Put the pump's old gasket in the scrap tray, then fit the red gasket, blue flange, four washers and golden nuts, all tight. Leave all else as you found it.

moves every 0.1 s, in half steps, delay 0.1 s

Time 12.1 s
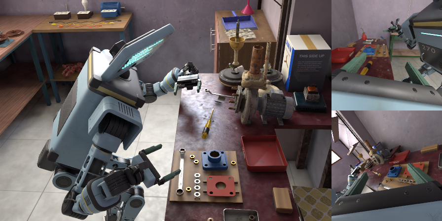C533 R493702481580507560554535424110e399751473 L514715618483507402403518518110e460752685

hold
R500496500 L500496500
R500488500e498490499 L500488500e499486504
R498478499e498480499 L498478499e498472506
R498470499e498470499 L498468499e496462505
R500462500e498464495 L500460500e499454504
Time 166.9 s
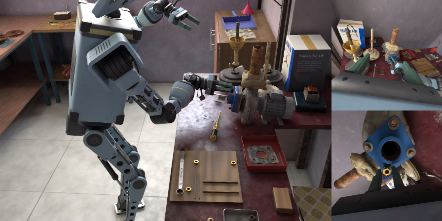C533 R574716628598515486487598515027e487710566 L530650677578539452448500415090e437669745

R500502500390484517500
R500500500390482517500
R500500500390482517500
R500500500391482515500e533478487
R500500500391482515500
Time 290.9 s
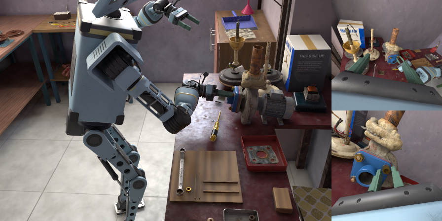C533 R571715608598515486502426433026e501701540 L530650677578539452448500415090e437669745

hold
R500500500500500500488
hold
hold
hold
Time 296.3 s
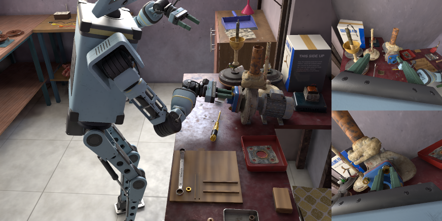C533 R572715609598514488482554418018e488711545 L530650677578539452448500415090e437669745

R500500496609520485500
R500500496609520485500
R500500494609520485500
R500500494609520485500
R498502493609520485500e467516519
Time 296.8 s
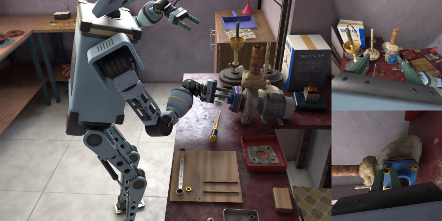C533 R572715610598514487486599497018e478716551 L530650677578539452448500415090e437669745

R498502493607518486500
R499504491598516487500
R499504491570514491500
R498506493535508499510
R498506493490500504509
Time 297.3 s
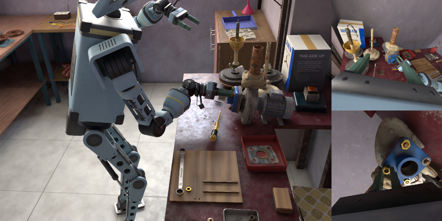C533 R572715609598514487497577563028e472719555 L530650677578539452448500415090e437669745

R499502497450494508500
R500498500418488513500
R501500503399484516500e536486475
R499502502393482516500
R501502498391482515500
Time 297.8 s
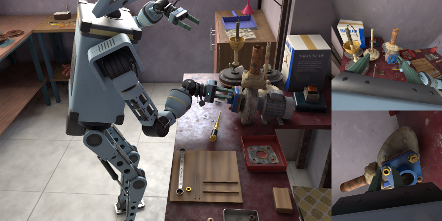C533 R572715609598514487485599494027e479716550 L530650677578539452448500415090e437669745

R501502498391484515500
R500500500390484517500e540478479
R499500502390482517500
R500500500393482516500
R501500498391482515500
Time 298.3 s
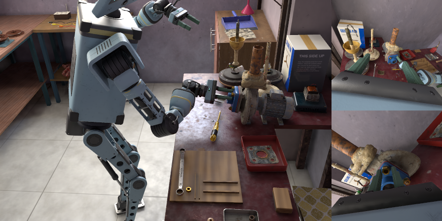C533 R571715608598515487482543412027e489711544 L530650677578539452448500415090e437669745

R500498500390484517500
R500500500390484517500
R500500500393482516500e542468487
R501500498395482516500
R501500498406486514500
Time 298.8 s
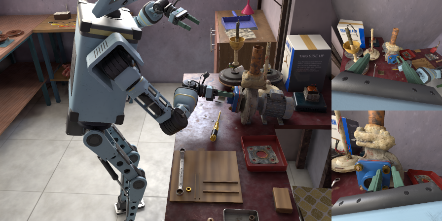C533 R571715608598515487497446416027e499703541 L530650677578539452448500415090e437669745

R500500500441492509500
hold
R500500500
R500500500502500501487
R500500500
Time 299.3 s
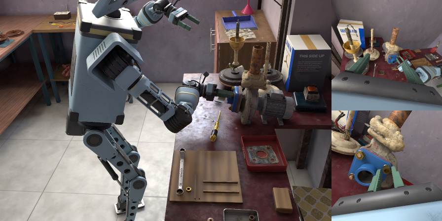C533 R571715608598515486502426433019e501701540 L530650677578539452448500415090e437669745

hold
hold
R500500500500500500495
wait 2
R500500500519502497500
R500500500542506493500
R500500500571512489500
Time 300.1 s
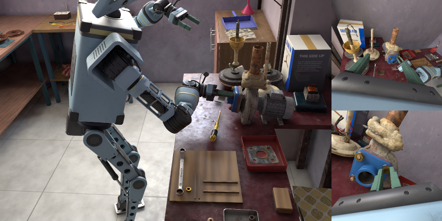C533 R571715608598515487499437423018e500702541 L530650677578539452448500415090e437669745

R500500500596516486500
R500500500607516484500
R500500500610518483500
R501500498609518485500e466524515
R501498498607518484500
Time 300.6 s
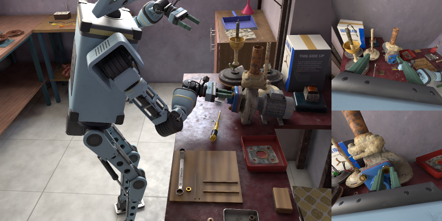C533 R572715609598515487484528405018e490710544 L530650677578539452448500415090e437669745

R501498496609518485500
R500500496609520485500
R500500494609520485500
R500500494609520485500e466518521
R500500494609520485500
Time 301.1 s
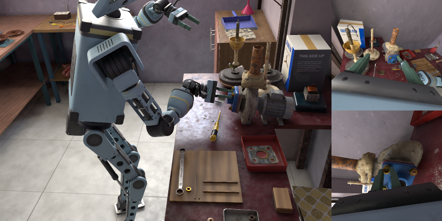C533 R572715609598514488483596478018e480715549 L530650677578539452448500415090e437669745

R499502491609520485500
R499502491607520486500
R499504491595518488500e470510521
R499506491565512493500e482506512
R498506493531508497510e490502504
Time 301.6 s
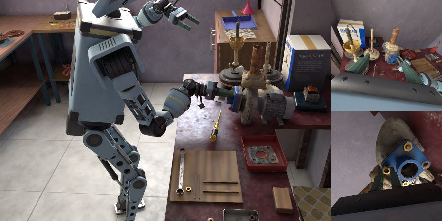C533 R572714609598514488497577563018e473718555 L530650677578539452448500415090e437669745

R498506493494502504509
R500506496460496508500
R500498500429488511500
R499500502404484514500
R499500502393484516500
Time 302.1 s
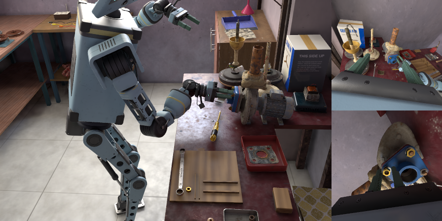C533 R572715608598514487489597521027e476717551 L530650677578539452448500415090e437669745

R500500500391484515500e539484477
R502500501390482517500
R502502501392482517500
R500500500393484516500
R498500499391482515500e540476479
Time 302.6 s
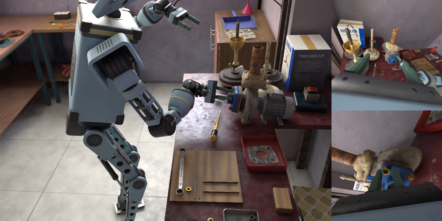C533 R572715608598515487480566427027e486713546 L530650677578539452448500415090e437669745

R500500500390482517500
R501500498390482517500
R501502498391482515500
R500500500393484516500
R501500498395484516500
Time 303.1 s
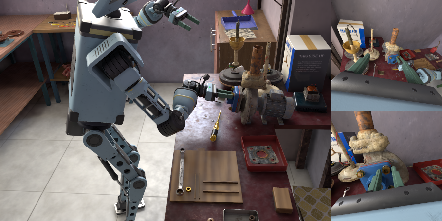C533 R572715608598515487492469405027e496706542 L530650677578539452448500415090e437669745

R500498500403484516500
R500500500432488509500
R500500500464494505487
R500500500503502499500
R500500500539506494500e492508503
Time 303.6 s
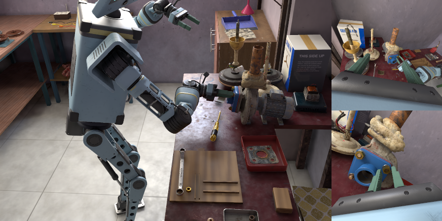C533 R572715608598515486500431428019e501702541 L530650677578539452448500415090e437669745

R500500500575512491500
R500500500598516487500
R500500500607518484495
R500500500610518483500
R501500498610518483500
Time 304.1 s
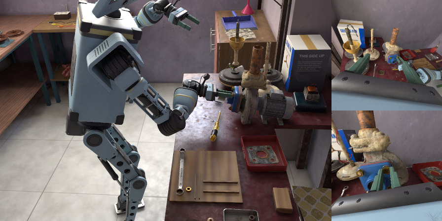C533 R572715609598515487485516402018e492708543 L530650677578539452448500415090e437669745

R501500498610518483500
R499500497609518485500e466522516
R500500496609520485500
R500500496609520485500
R500500496611520486500
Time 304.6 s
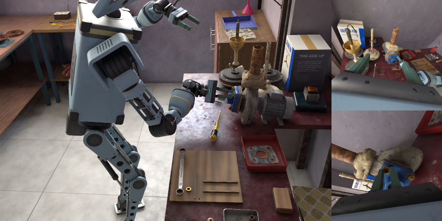C533 R572715609598514487482588457018e482714548 L530650677578539452448500415090e437669745

R500502494609520485500
R498502493609520485500e466514521
R498502493605518486500
R498504493598518487500
R498504493569512493500
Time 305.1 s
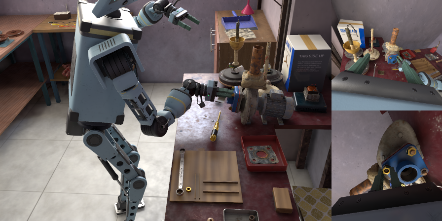C533 R572714609598513487495585552018e473718554 L530650677578539452448500415090e437669745

R498506493536508497510
R498506493490502504509
R498502499450492508500
R499498502418486513500e529490477
R500500500400484514500
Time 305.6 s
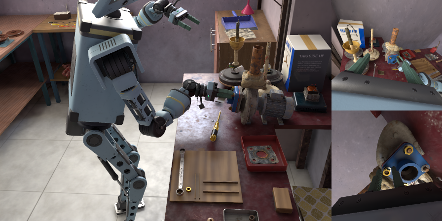C533 R572715608598514487491594534027e475718553 L530650677578539452448500415090e437669745

R502500501393484516500
R502502501390484517500
R500500500390482517500e540482475
R500502500390482517500
R501500498391482515500
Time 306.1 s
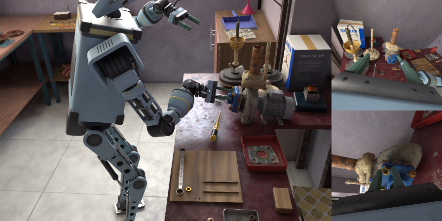C533 R572715609598515487480575437027e485713546 L530650677578539452448500415090e437669745

R501500498391484515500
R500500500391484515500
R500500500392482517500e541472484
R500500500392482517500
R500500500393482516500
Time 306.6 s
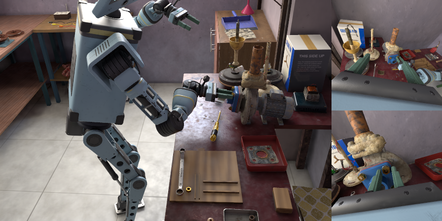C533 R572715608598515487490483402027e495707542 L530650677578539452448500415090e437669745

R501500498395484514500
R501498498406486514500
R500500500441492509500
hold
hold
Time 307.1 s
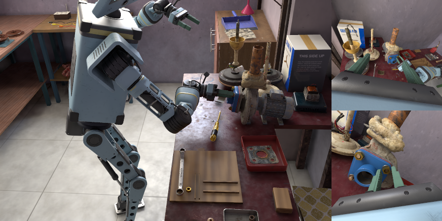C533 R572715608598515486502426433027e501701541 L530650677578539452448500415090e437669745

R500500500502500501487
hold
R500500500
hold
hold
R500500500500500500495
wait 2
R500500500518502498500
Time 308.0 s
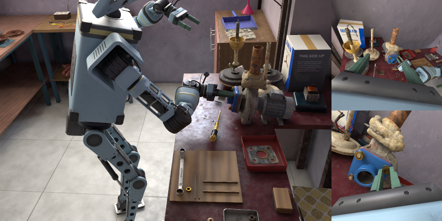C533 R572715608598515486502427432018e501702541 L530650677578539452448500415090e437669745

R500500500541506495500
R500500500571510489500
R500500500596514486500e472524506
R500500500607518484500
R500500500609518485500
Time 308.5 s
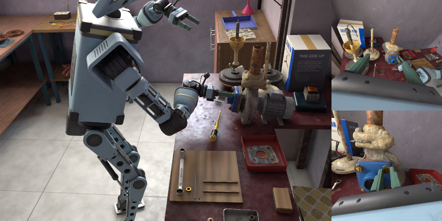C533 R572716608598515487489487401018e494707542 L530650677578539452448500415090e437669745

R501500498607518484500
R501498498609518485500
R500498496609518485500e466520516
R500500496610520483500
R500500496609520485500
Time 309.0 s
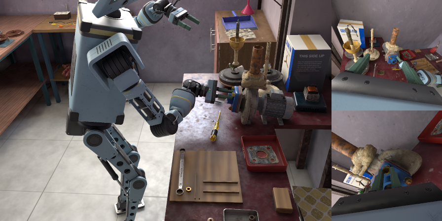C533 R572715609598514488481578441018e484713547 L530650677578539452448500415090e437669745

R500500494609520485500
R498500493609520485500
R498502493607520486500e466514521
R499502491604518487500
R499504491595518488500
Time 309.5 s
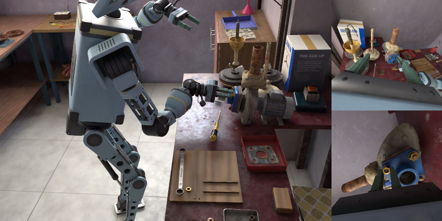C533 R572714609598514488492592537018e475717553 L530650677578539452448500415090e437669745

R499504491568514492500
R498506493531508497510
R498506493492502503509
R498506493460496508500
R500498500429488511500e527492481
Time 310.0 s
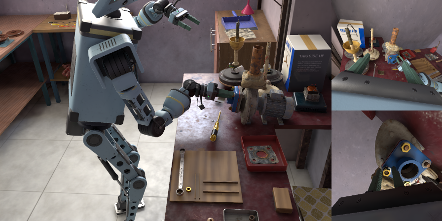C533 R572715608598515486494588547027e473718554 L530650677578539452448500415090e437669745

R499500502404484514500
R500500500393484516500
R500500500391484515500
R501502503390482517500e539482477
R502502501390482517500
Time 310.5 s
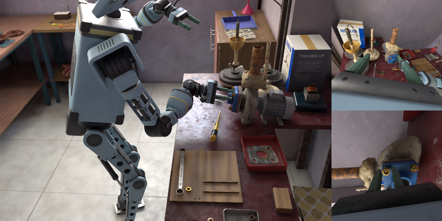C533 R572715608598514487481590460027e482715548 L530650677578539452448500415090e437669745

R500500500391484515500
R500500500393484516500
R500500500392482517500e540474479
R501500498390482517500
R501500498391482515500
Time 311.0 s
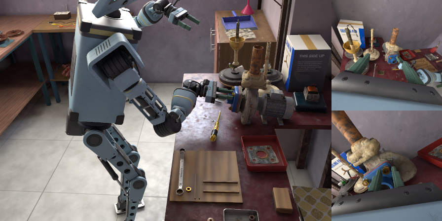C533 R572715608598515487486509401027e492708543 L530650677578539452448500415090e437669745

R498502499393484516500
R500500500395484516500
R500498500403484516500
R501498498432488509500
R500500500465494506487
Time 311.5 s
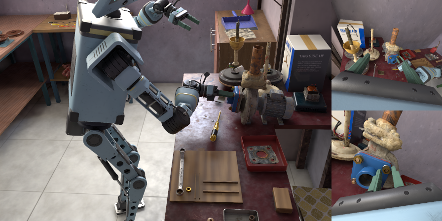C533 R572715608598515487502429430027e500702540 L530650677578539452448500415090e437669745

R499500502504502500500
R499500502539506494500
R500500500574512488500e479518505
R500500500598516487500
R500500500607518484495
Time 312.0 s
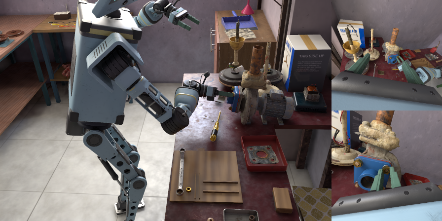C533 R572716608598515487491475404018e497705542 L530650677578539452448500415090e437669745

R500500500610518483500
R501500498610518483500
R501500498609518485500
R499500497609518485500e466522516
R500500496609520485500
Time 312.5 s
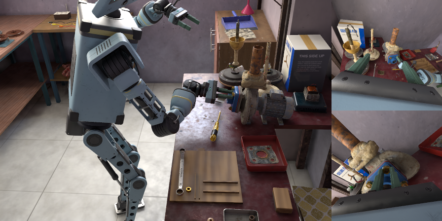C533 R572715609598514488481563425018e486712546 L530650677578539452448500415090e437669745

R500500496609520485500
R500500494609520485500
R498500493609520485500
R498502493607520486500e466514521
R499502491605518486500
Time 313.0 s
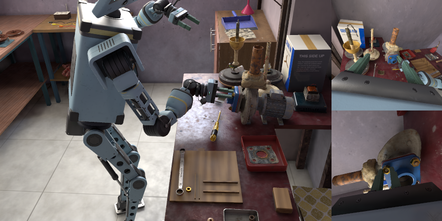C533 R573714609598514487488598517018e477717552 L530650677578539452448500415090e437669745

R499504491598518487500
R499504491569514493500
R498506493535508499510
R498506493488500504509
R498506493447494509500
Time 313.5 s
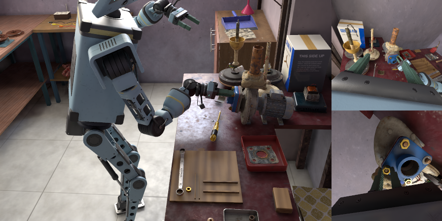C533 R573715608598514487496580560027e472719555 L530650677578539452448500415090e437669745

R500500500418488513500e530490479
R499500502400484514500
R500500500393482516500
R500500500393484516500
R500502500391484515500
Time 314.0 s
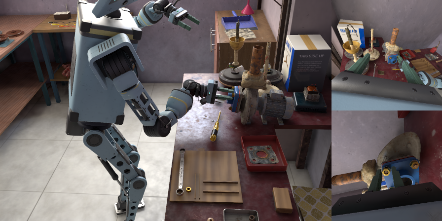C533 R572715608598514487483595474027e480715549 L530650677578539452448500415090e437669745

R501502503390482517500e541480478
R502500501390482517500
R501500498390482517500
R500500500393484516500
R500500500391484515500
